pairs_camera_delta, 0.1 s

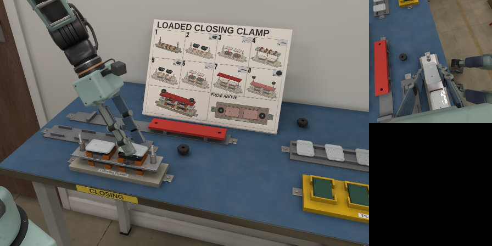R -124 42 777, 44 85 29, -27 43 -86, 42. Base. Camera 549, 0 -84 -54

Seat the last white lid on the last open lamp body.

position x=-2 y=+3 z=+1 rotation rx=+0.1 ry=+0.0 rz=+0.0 grip=-6 | base forward=+0 left=+0 turn_left=+0.0
